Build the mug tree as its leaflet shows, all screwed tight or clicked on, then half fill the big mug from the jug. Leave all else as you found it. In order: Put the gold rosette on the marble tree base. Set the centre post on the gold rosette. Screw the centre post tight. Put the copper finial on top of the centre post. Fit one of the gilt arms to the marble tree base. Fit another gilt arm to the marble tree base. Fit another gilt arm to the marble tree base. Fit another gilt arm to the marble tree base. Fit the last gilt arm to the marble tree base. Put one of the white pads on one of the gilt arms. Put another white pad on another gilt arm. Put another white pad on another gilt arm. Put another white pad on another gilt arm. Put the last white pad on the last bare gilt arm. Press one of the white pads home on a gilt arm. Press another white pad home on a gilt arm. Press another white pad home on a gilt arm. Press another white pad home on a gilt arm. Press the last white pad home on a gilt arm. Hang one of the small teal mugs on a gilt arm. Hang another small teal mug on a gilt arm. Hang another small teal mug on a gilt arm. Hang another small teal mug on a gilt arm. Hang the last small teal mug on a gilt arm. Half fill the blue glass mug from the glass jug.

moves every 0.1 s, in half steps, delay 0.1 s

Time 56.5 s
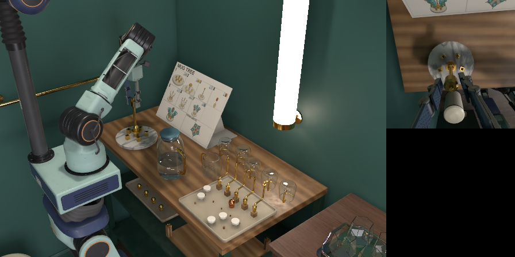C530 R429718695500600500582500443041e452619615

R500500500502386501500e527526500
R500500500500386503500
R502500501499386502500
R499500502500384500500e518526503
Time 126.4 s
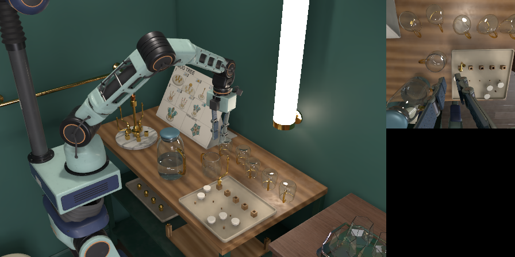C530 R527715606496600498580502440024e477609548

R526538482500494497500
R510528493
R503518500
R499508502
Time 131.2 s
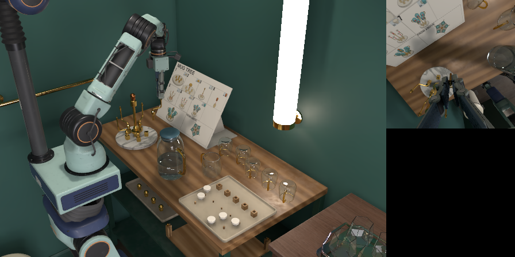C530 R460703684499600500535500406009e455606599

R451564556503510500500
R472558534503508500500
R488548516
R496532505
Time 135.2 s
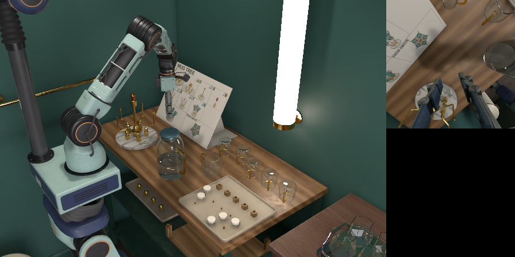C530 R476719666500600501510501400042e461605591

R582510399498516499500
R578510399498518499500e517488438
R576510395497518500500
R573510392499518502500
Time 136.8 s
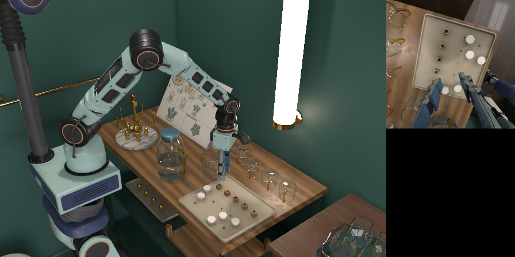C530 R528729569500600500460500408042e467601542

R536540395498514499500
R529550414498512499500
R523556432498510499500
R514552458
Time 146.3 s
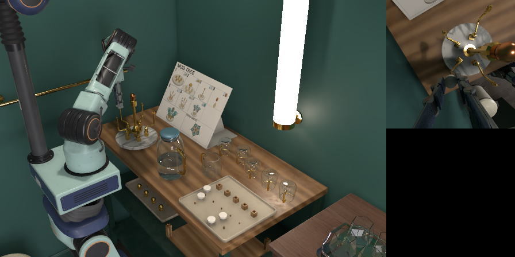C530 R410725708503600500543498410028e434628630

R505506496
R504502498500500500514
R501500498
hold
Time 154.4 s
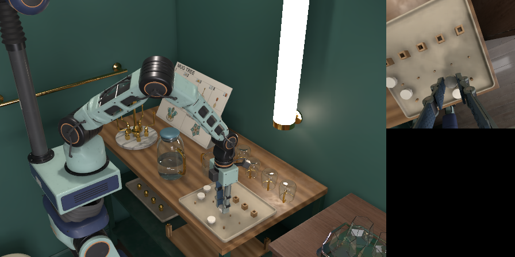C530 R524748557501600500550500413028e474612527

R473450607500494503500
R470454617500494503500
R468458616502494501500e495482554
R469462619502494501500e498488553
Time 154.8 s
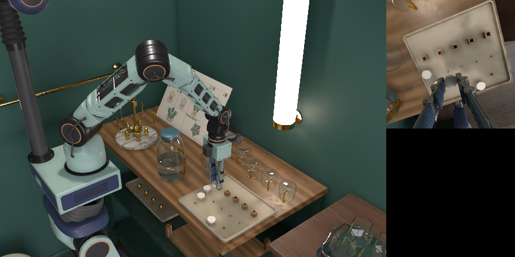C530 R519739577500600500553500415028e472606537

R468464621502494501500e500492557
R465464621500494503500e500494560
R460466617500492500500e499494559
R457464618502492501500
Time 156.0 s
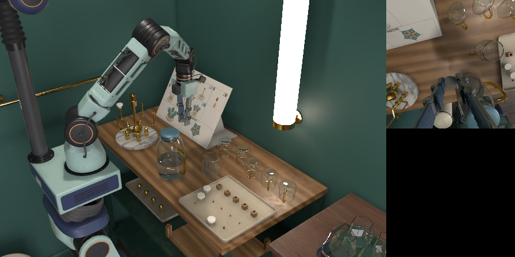C530 R484713655498600500565501424028e466604581

R424468598502492501500e482516564
R420468600502494501500e479518569
R420474600502494501500
R424482595502494501500
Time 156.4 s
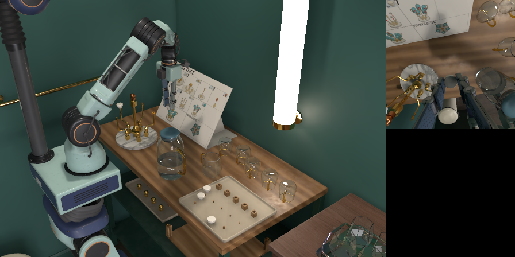C530 R467706677497600500569502427028e461609596

R431496586502494501500
R442508571
R463522547503498500500
R482532524503498500500
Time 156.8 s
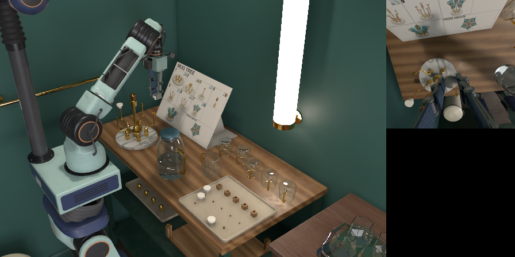C530 R453706694496600500571502430028e455615609

R494528508
R500516500e509510502
R501508498
hold
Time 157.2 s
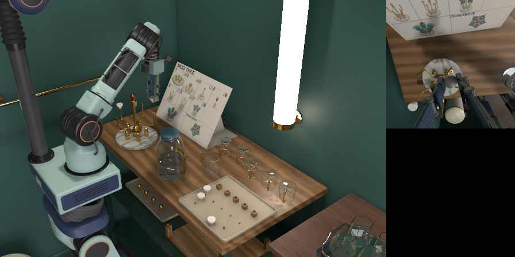C530 R452711695497600501572503430028e456617610

hold
hold
R501510498
R501522498
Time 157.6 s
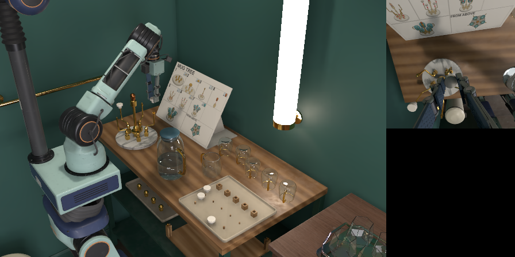C530 R452712695496600501572503430028e457618610

R500538500
R498544499
R498538499
R500526500
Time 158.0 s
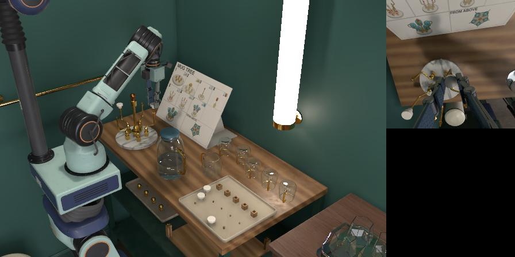C530 R452721695496600501572503430028e458621612

R500518500
R498516499
R497516500
R499514502
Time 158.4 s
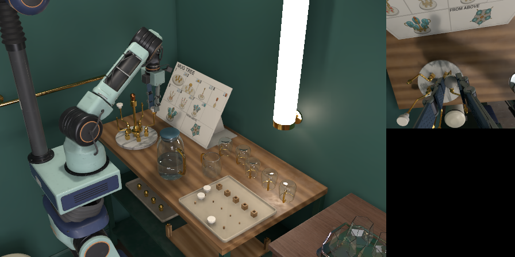C530 R452724695497600501572503430028e458622613

hold
hold
R498512499
R498520499
R498528499
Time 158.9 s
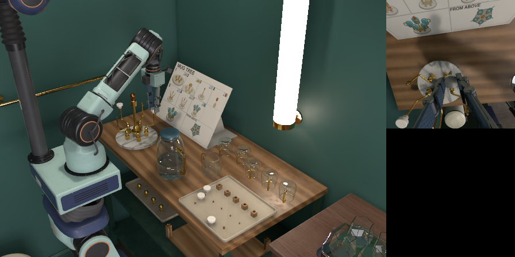C530 R452725695497600501572503430028e458622613

R496532499
hold
hold
R494522498
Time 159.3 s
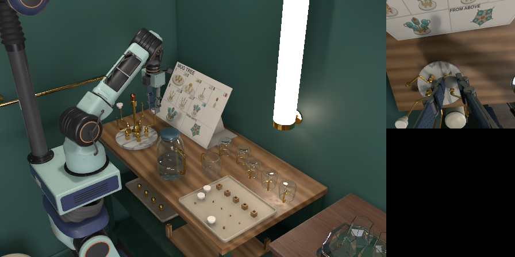C530 R452725695497600502572503430028e458623614

R494512498
R497506498
R497500498499500502514
hold
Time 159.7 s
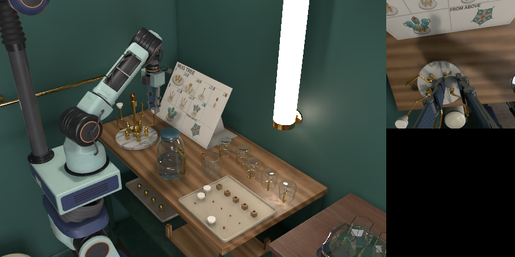C530 R452725695497600501572503430028e458622613

R498500499
hold
hold
hold
R500488500e504500498
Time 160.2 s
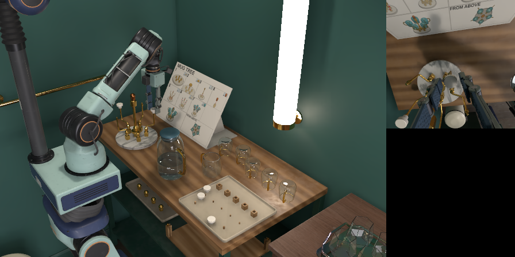C530 R452725695496600501572503430042e458622613

R501472498e503492492
R504454491
R511442476
R521438448
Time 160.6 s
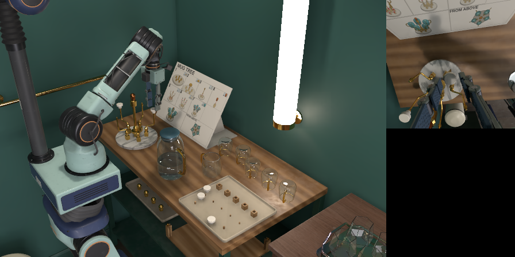C530 R452720694496600501572503430042e458620611

R533444422498500499500
R541452401e511440411
R545456389
R548462381
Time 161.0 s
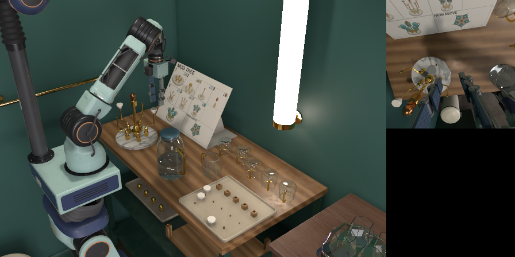C530 R460706676497600501572503430042e459603590

R549466384
R548472381e479452404
R548478381498502499500e474458408
R551484378
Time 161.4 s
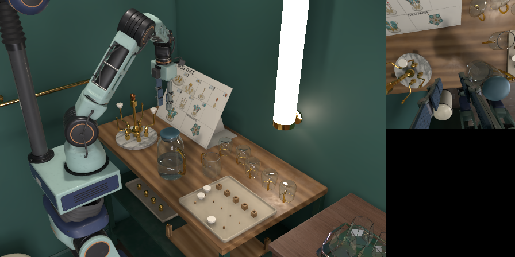C530 R469700654497600501571503430042e456595574

R551490378
R551498378
R551504378
R550512380e468488449
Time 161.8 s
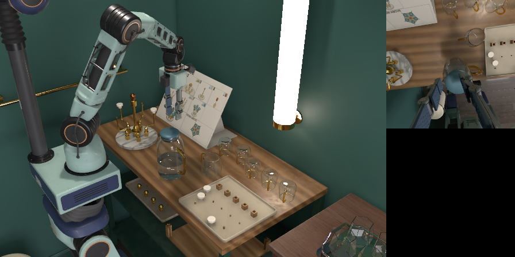C530 R480697627498600501571502429042e447587557

R550518380498500499500e477494453
R548524381e487496458
R548530381498502499500e495500459
R549538384e505508459
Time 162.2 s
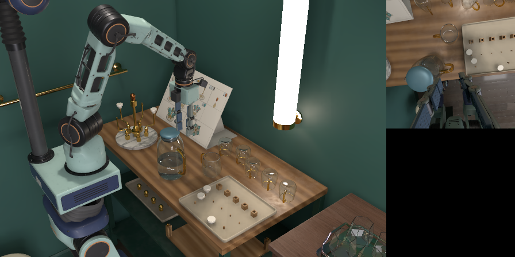C530 R491701601498600501571502430042e442585546

R548544386e515514456
R546548392e523520452
R546556392497500498500e530524450
R545564396e535530449
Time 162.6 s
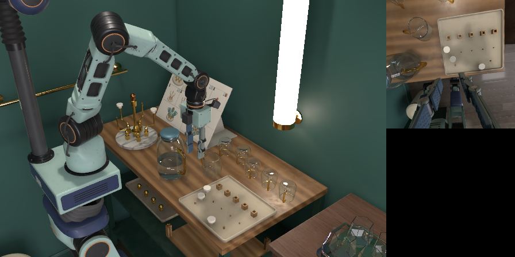C530 R503712573498600501570502429042e447590533

R541570401500502497500e540536450
R536578415e545542453
R530582430e547546463
R523584450e549546474
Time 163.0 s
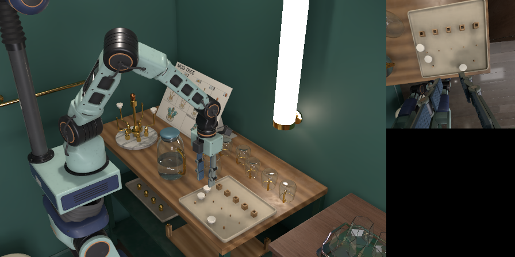C530 R511726555499600501570502428042e454596524

R518580466e548544483
R509568482e540536493
R505550494e529526502
R501532498e519516504
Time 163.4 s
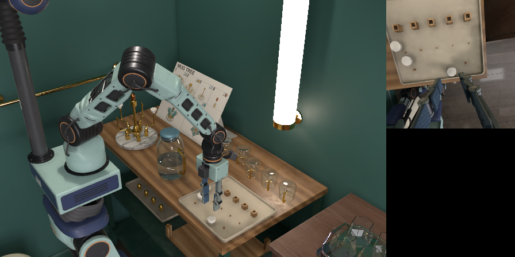C530 R514743546499600501570501428042e464606519

R500518500e510508503
R500508500498500499500e505502504
hold
hold
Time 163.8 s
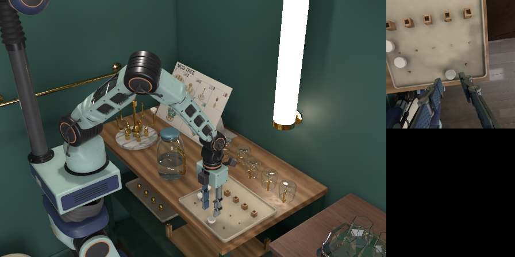C530 R515748546500600500570500428042e467609519

hold
R502508501
R502518501
R502530501
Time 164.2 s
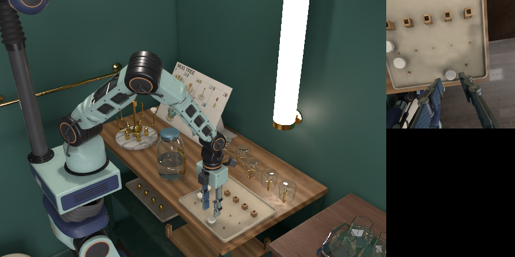C530 R515749546500600500570500428042e468609520

R501538498
R502538501
R500532500
R500520500
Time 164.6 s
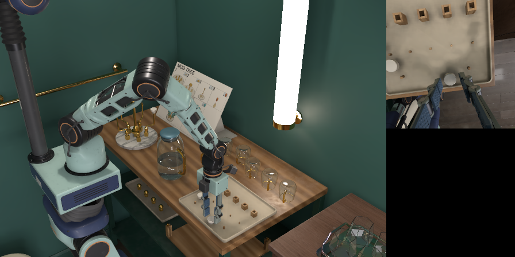C530 R515757546500600500570500428042e473615521

R501512498
hold
hold
hold
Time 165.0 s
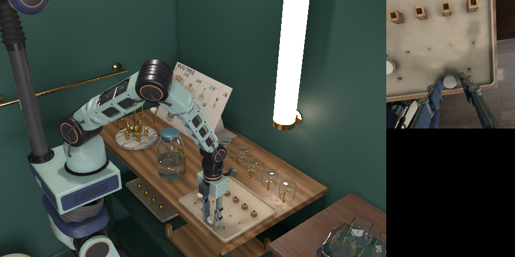C530 R515759546500600500570500428042e474616521

R499500502500500500478
hold
hold
hold
hold
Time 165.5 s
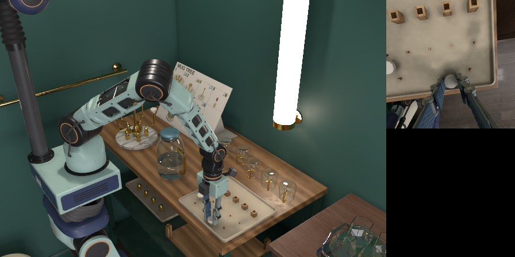C530 R515759546500600500570500428029e474615521

hold
hold
hold
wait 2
R500486500
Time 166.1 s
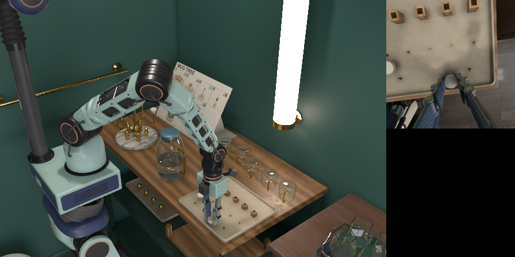C530 R515759546500600500570500428028e474615521

R497472500
R483454512500498500500
R467440528500496500500e460452507
R445438547500496500500
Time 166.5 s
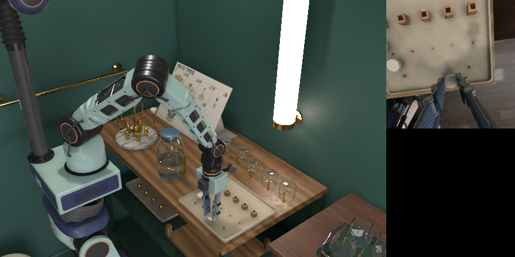C530 R514753547500600500570500429028e471611522

R426444562502494501500
R414450575502492501500
R406454580502490501500
R403460583502490501500e447454551
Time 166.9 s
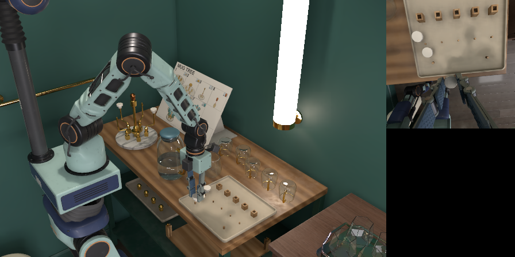C530 R496739562501600500574499433028e456595533

R402462584502492501500e447460548
R403464587502492501500
R404466588503490502500
R406466592502490504500
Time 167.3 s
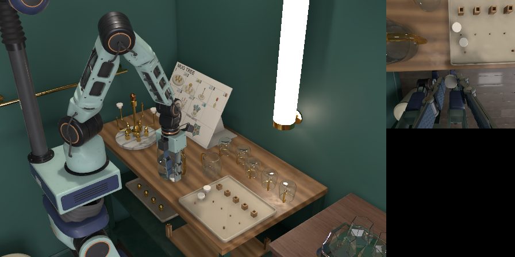C530 R478732578502600500578499437028e446587542

R414466595502492504500
R416466599502492501500
R418466603502490501500e467490535
R421466606503490502500e486498529
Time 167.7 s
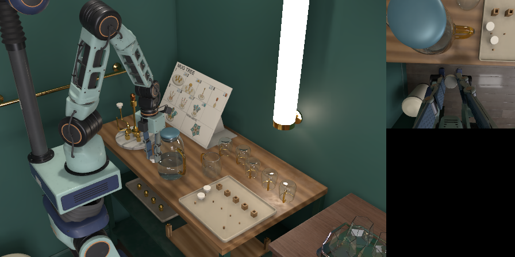C530 R456723601502600500582498443028e432581555

R425464611503490502500e502502531
R428464613503490502500e519506539
R430466617503490502500e531512545
R437466618503492502500e539518554
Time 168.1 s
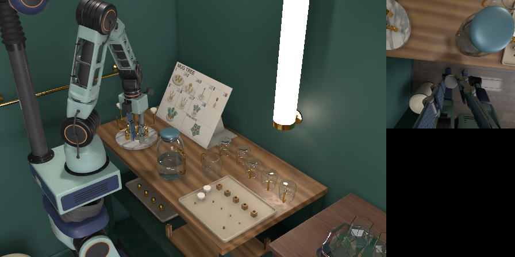C530 R439715624502600501586499450028e434582564

R439464619502492501500e539524564
R440466620503490500500e535528573
R443470620503490500500
R443474620503492500500
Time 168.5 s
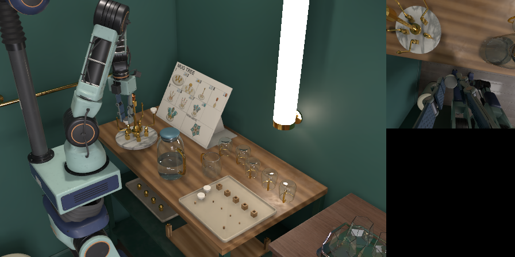C530 R426708650502600502590499456028e441589580

R444480618503492500500
R448492606503492500500
R456506589503492500500e501546578
R471522558
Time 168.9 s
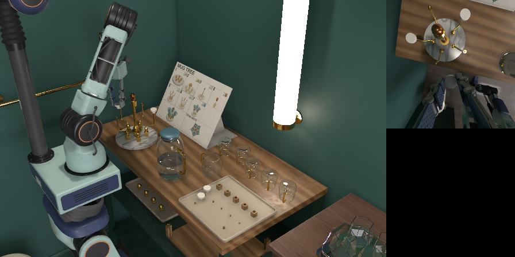C530 R415705671502600502592499460028e442596596

R487532530
R497528510
R499518502502498501500
R500508500
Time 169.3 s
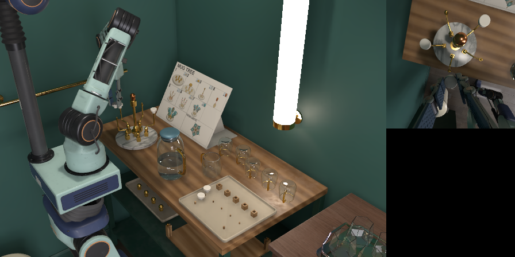C530 R411710680502600503593499462028e442602605

hold
hold
hold
R499510502
R496524505498500499500
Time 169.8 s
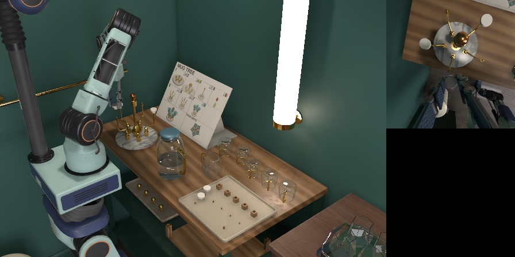C530 R411711680502600504593500463028e442603606

R496538505
R498546503498500499500
R502538501
R502526501
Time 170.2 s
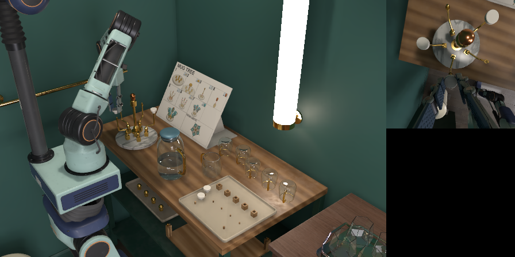C530 R410720681503600502593498463028e442607611

R500520500
R500518500
R500516500
R500512500
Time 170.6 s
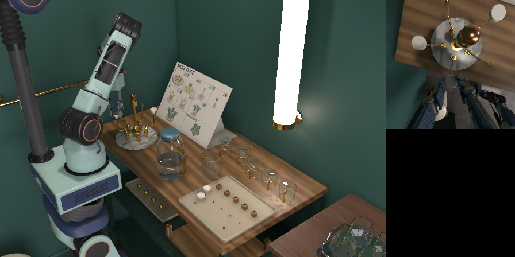C530 R411724681503600502593498463028e442609612

R500506500
hold
hold
R503514500
R503522500
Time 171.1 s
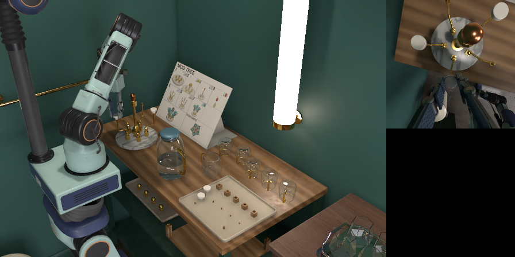C530 R410725681502600503593499463028e442609612

R504528501e507516510
R504532501
R506532502
hold
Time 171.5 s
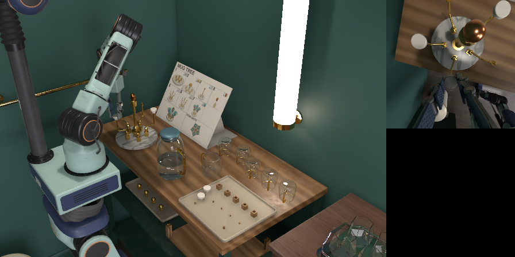C530 R410725681503600503593499463028e442610613

hold
R509522502
R507512500
R507506500
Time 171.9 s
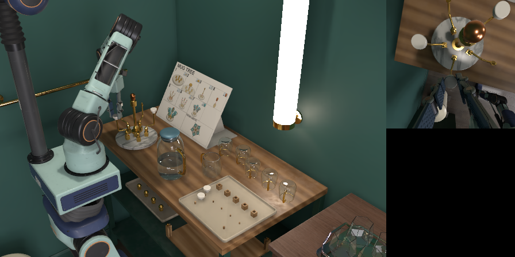C530 R410725681502600503593499463028e442609613

R504502501500500500514
R503500500
hold
hold
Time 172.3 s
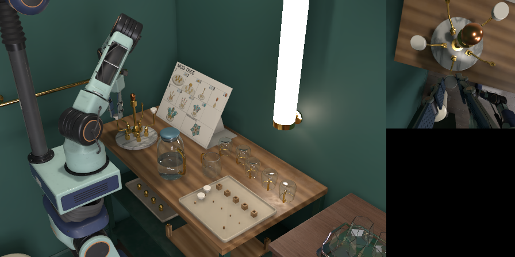C530 R411725681502600503593499463028e443609612

hold
hold
hold
hold
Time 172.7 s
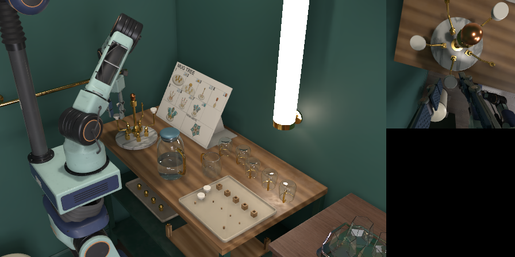C530 R411725681502600503593499463042e442609612

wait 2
R500486500
R501470498
R510450490
R524438478500496500500
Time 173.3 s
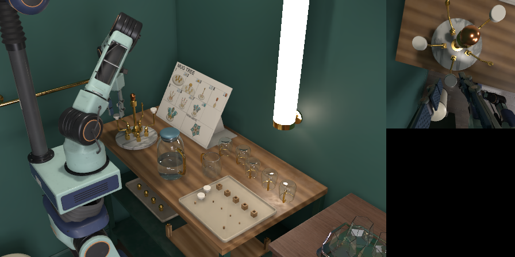C530 R411721681502600503593499463042e442606609

R549436454503490500500e522456427
R573444435504486501500
R590454420505484504500
R595464413505484504500
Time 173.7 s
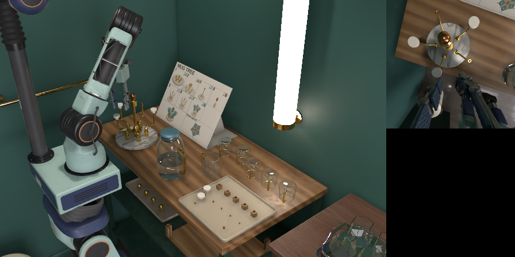C530 R423707670502600506596500470042e447595589

R596470412504484501500e509462384
R596474412504482501500e494468391
R596482412504482501500e463464405
R600486410504482501500e437464423
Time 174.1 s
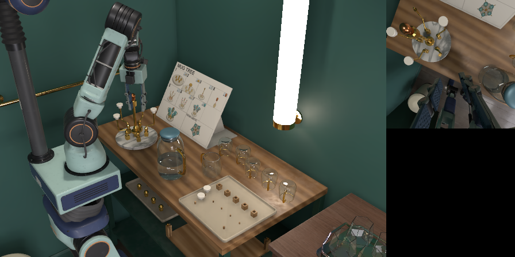C530 R444701651499599511599502483042e444587565

R601490408504482501500e452476434
R603494405506482499500e485492434
R605500406506482499500
R602506406506482499500
